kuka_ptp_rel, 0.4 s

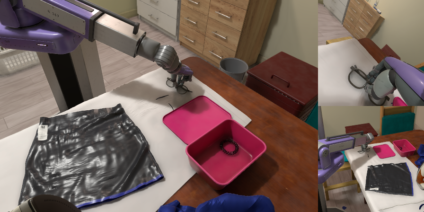R joints -80 74 147 38 -63 -81, 51 645 18, 0 0 -100, -83 55 0, 9, tips 15 33 122, 24 57 122, 7 57 123, -9 31 78, -18 32 70. Torso joints 651. Camera 896 706 695, -71 -13 -69, -18 98 0

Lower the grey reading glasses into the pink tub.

GRIP(0.0)
SET_thumb({thumb_x 1.0, thumb_y 12.2, thumb_z -3.4})
SET_index({index_x -0.8, index_y 2.4, index_z 1.2})
SET_middle({middle_x -1.1, middle_y -6.3, middle_z -2.5})
SET_ring({ring_x -0.4, ring_y -0.5, ring_z -2.4})
SET_little({little_x 1.1, little_y -0.7, little_z -3.5})
